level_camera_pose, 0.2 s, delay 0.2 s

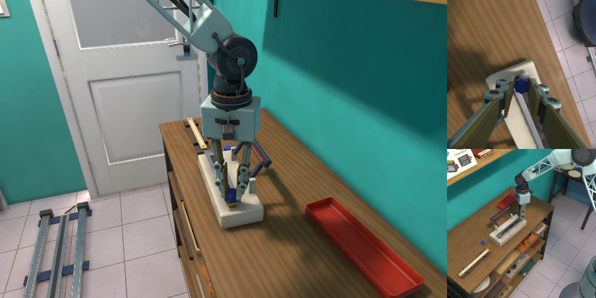R 13 505 637, 0 100 0, -97 0 25, 26. Camera 613, -1 52 85, 100 2 0
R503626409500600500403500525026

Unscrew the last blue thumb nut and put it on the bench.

R503626409500600500408500461000
